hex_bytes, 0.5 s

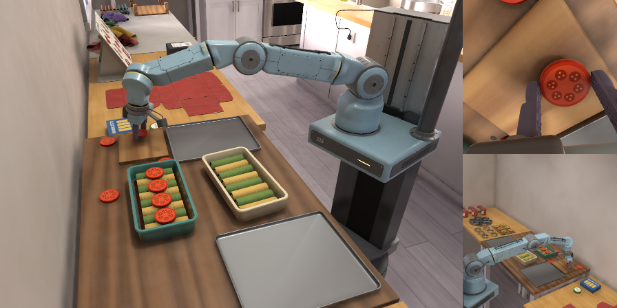R -308 572 1013, -20 98 5, 22 -1 98, 50. Camera 616, 0 54 84, 100 0 0

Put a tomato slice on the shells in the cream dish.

4737365837C9804935502
